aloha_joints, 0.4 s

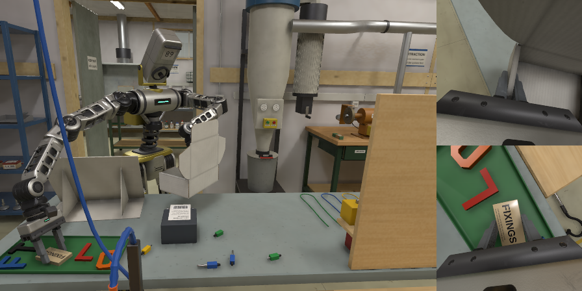R joints 44 75 -84 34 141 -51 -80, 342 -694 20, 34 7 -94, 30 -95 4, 49. L joints 88 -4 -108 88 53 -79 105, 472 -84 144, 57 3 -82, 5 -100 0, 9. Torso joints 489. Base. Camera 1138 -992 550, -54 80 -25, 83 56 2
[1.532, -0.067, -1.887, 1.539, 0.921, -1.372, 1.831, 0.08, 0.765, 1.305, -1.472, 0.595, 2.461, -0.899, -1.399, 0.45, 0.489, 0.000, 0.000, 0.000]

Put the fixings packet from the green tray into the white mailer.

[1.532, -0.065, -1.887, 1.540, 0.920, -1.370, 1.832, 0.00, 0.946, 1.540, -1.411, 0.914, 2.177, -0.988, -1.147, 0.36, 0.489, 0.000, 0.000, 0.000]
